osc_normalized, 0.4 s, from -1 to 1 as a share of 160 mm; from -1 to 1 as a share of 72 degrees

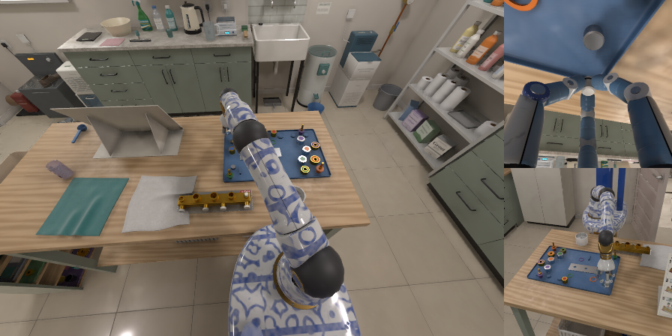R 736 213 932, 29 9 -95, 14 98 13, 10, tips 0 -12 146, 11 7 146, -12 7 146. Base. Head -4 54. Camera 14 146 1588, 59 -4 -81, -7 -100 0

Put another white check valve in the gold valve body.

[-0.518, 0.265, 0.184, -0.002, 0.000, -0.071, 1.00, 0.000, 0.000, 0.000, 0.000, 0.000, 0.000, 0.000, 0.000, 0.000, 0.000, 0.000, 0.000, 0.000, 0.000]
